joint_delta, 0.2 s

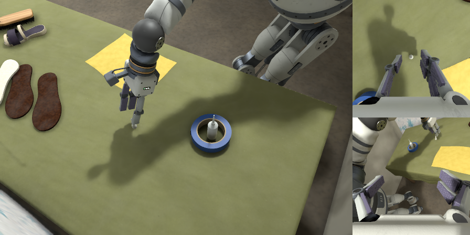R joints 137 68 96 126 136 56 3, 332 -80 299, 8 82 -57, 84 -36 -41, 120. L joints 137 -13 -43 66 -120 44 -25, 628 323 73, 37 11 -92, 27 -96 0, 45. Torso joints 363. Camera 563 736 618, -7 -55 -83, -97 23 -7

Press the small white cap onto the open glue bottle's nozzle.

L490504501492503494500500
